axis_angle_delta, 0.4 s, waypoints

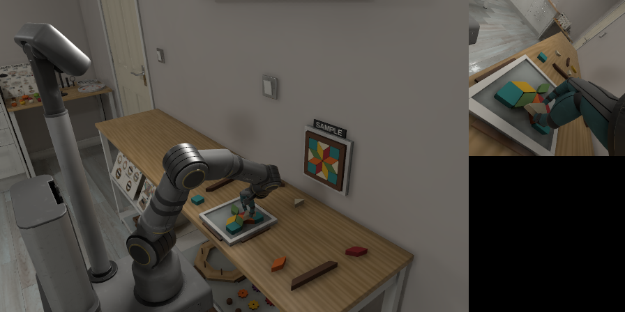R 421 59 65, 2 4 -100, 9 100 4, 13, tips 13 20 105, 13 54 105, 5 37 56. Base. Camera -151 -742 764, 49 75 -44, 82 -57 -5

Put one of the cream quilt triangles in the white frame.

position: -0.8 -1.8 -1.1; rotation: -0.02 0.17 0.99 4.8; gripper: 0.0; thumb: 0.1 0.7 -0.1; index: 0.1 -0.7 -0.2; middle: 0.0 0.0 0.0
